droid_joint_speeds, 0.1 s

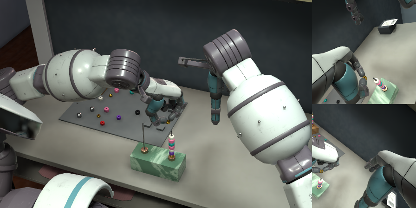R joints 97 78 -23 125 -99 97 -140, 589 -403 306, 0 0 -100, 100 0 0, 119, tips 21 -14 152, 30 130 154, 6 130 155. L joints 118 9 -68 111 56 -92 55, 612 -249 189, 2 -1 -100, -78 63 -2, 0, tips 24 -45 133, 27 -71 135, 9 -55 82. Torso joints 272. Base. Camera -406 -519 1071, 76 22 -61, 26 -96 -3

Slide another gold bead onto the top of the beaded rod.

[0.00, 0.01, 0.00, 0.00, 0.01, 0.00, 0.00, 0.00, 0.000, 0.000, 0.000, 0.000, 0.000, 0.000, 0.000, 0.000, 0.000, -0.01, -0.10, -0.05, 0.03, -0.06, -0.04, 0.11, 1.00, 0.000, 0.000, 0.000, 0.000, 0.000, 0.000, 0.000, 0.010, 0.006, 0.000, 0.000, 0.000, 0.00]
